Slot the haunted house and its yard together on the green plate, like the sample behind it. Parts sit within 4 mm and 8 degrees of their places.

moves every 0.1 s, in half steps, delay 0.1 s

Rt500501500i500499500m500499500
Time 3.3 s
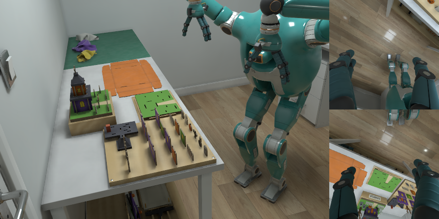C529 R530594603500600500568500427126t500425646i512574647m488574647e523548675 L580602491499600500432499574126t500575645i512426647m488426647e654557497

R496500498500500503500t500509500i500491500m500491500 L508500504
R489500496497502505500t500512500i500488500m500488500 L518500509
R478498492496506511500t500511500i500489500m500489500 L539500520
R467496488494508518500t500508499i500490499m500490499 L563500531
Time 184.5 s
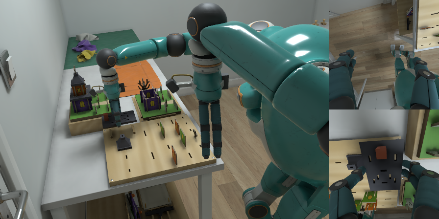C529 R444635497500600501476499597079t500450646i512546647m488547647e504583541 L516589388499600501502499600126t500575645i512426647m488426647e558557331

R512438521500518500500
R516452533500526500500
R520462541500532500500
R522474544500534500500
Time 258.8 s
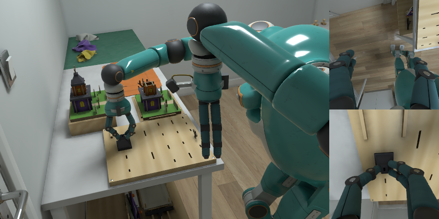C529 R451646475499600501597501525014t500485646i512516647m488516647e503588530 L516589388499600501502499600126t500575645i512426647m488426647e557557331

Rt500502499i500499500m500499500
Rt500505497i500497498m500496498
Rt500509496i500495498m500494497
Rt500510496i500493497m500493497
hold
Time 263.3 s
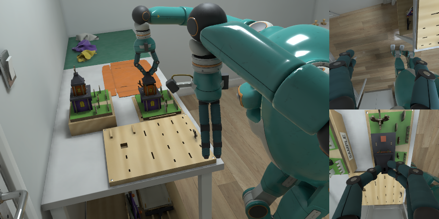C529 R473615547501600501597499525011t500486646i512515646m488515647e535570587 L516589388499600501502499600126t500575645i512426647m488426647e558557331

R500506500
R500504500
hold
hold
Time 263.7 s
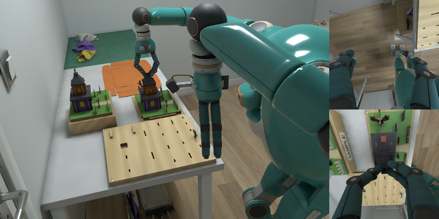C529 R473616547501600501597499525011t500486646i512515646m488515647e535571587 L516589388499600501502499600126t500575645i512426647m488426647e558557331

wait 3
R500504500
R500508500t500507497i500495498m500494498
Rt500502499i500498499m500498499
R500502500t500499500i500501500m500501500
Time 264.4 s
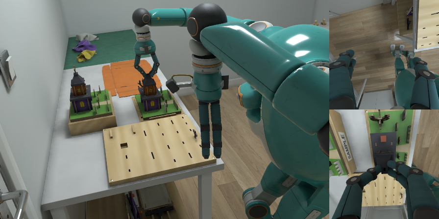C529 R473617547501600501597499525012t500486646i512515646m488515647e535571587 L516589388499600501502499600126t500575645i512426647m488426647e558557331

Rt500498500i500502500m500502500
R500502500t500497500i500503500m500504500
Rt500496500i500504500m500505500
Rt500492500i500506500m500505500
Rt500494500i500504500
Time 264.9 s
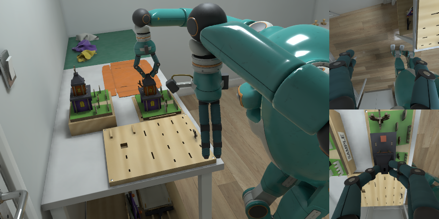C529 R473617547501600501597499525020t500482646i512519646m488519647e535571587 L516589388499600501502499600126t500575645i512426647m488426647e558557331

hold
hold
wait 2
R500488500t500506500i500495500m500495500
R502474499
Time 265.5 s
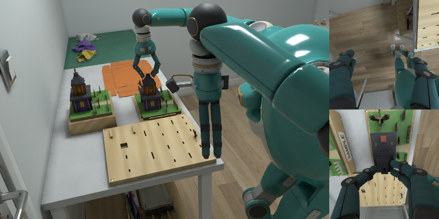C529 R473617547501600501597499525028t500477646i512522646m488522647e535571587 L516589388499600501502499600126t500575645i512426647m488426647e558557331

R505466491t500506500m500495500
R514468479t500501500i500499500m500499500
R531482455t500504498i500497499m500497499
R544496434t500501500i500497500m500498500
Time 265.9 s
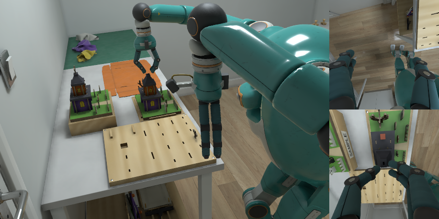C529 R475610544500600501597499525017t500483646i512517646m488517647e534569587 L516589388499600501502499600126t500575645i512426647m488426647e558557331

R553510419t500503499i500498500m500498499
R555520415t500505498i500497499m500496499
R558528415t500499500i500501500m500501500
R558532415t500498501i500500501m500500501
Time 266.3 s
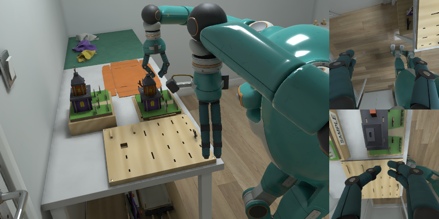C529 R487613527500600501597500525010t500487644i512515646m488514646e531571584 L516589388499600501502499600126t500575645i512426647m488426647e557557331

R558536415i500500501
R556538416e464514468
R556542416
R554546418
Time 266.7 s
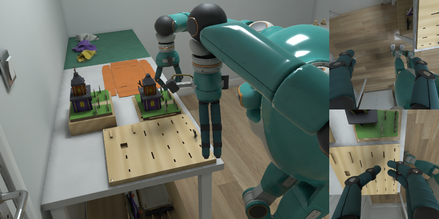C529 R498620511500600501597500526014t500484645i512515647m488515647e526573579 L516589388499600501502499600126t500575645i512426647m488426647e557557331

R553548419498502501500
R551550420
R549554427
R543556435
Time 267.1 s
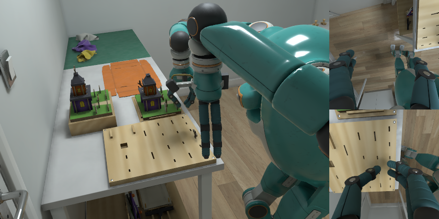C529 R511631491499600501597501525013t500484645i512515647m488515647e513582564 L516589388499600501502499600126t500575645i512426647m488426647e557558331

R534552450
R524544466
R513534482
R505522491
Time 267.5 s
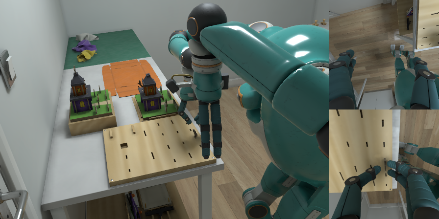C529 R517641482499600501597501525013t500484645i512515647m488515647e510587557 L516589388499600501502499600126t500575645i512426647m488426647e557558331

R500512497
hold
hold
hold
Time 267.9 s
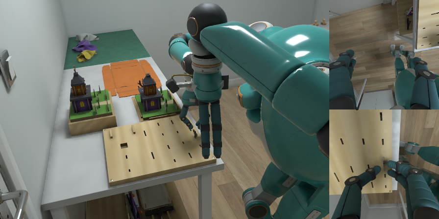C529 R518644481499600500597501525013t500484645i512515647m488515647e510590556 L516589388499600501502499600126t500575645i512426647m488426647e557558331

hold
R500508500
R500518500
R500526500
R497528500
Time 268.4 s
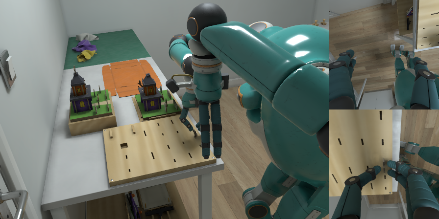C529 R518647481499600500597501525013t500484645i512515647m488515647e510591556 L516589388499600501502499600126t500575645i512426647m488426647e557558331

R500524500
R500514500
R500506500
hold
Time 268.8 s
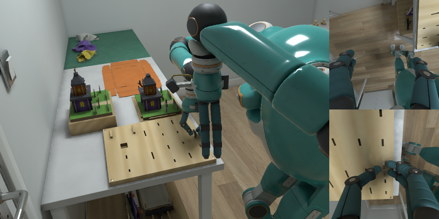C529 R518651481499600500597501525013t500484645i512515647m488515647e510594556 L516589388499600501502499600126t500575645i512426647m488426647e557558331

hold
Rt500504500i500496500m500495500
Rt500505500i500495500m500494500
Rt500505500i500495500m500494500
Rt500505500i500495500m500494500
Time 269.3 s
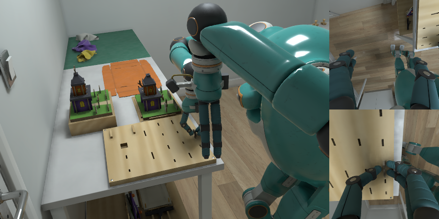C529 R518651481499600500597501525008t500487646i512512647m488512647e510594556 L516589388499600501502499600126t500575645i512426647m488426647e557558331

Rt500505500i500495500m500494500
Rt500501500i500495500
Rt500503498i500498498m500497498
Rt500506497i500496498m500495497
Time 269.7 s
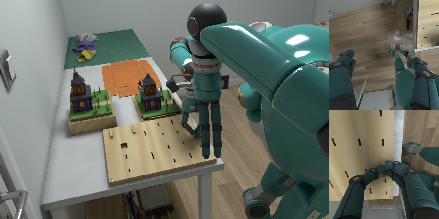C529 R518651481499600500597501525001t500490646i512508647m488508648e510594556 L516589388499600501502499600126t500575645i512426647m488426647e557558331

Rt500510495i500495497m500494496
hold
Ri500494497
Rm500493497
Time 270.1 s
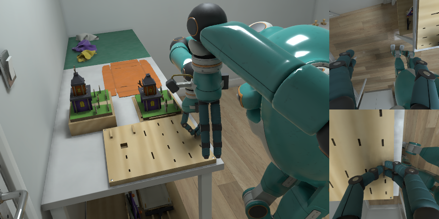C529 R518651481499600500597501525000t500491645i512508647m488507646e510594556 L516589388499600501502499600126t500575645i512426647m488426647e557558331

hold
hold
R500492500
R500482500
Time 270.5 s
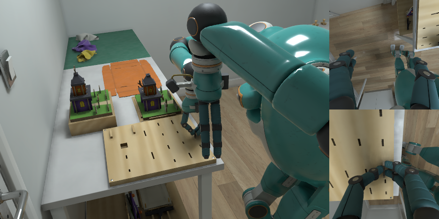C529 R518651481499600500597501525000t500491645i512508646m488507646e510594556 L516589388499600501502499600126t500575645i512426647m488426647e557558331

R497466503
R495456509
R483446527e510456528
R471440544499500498500e520450548
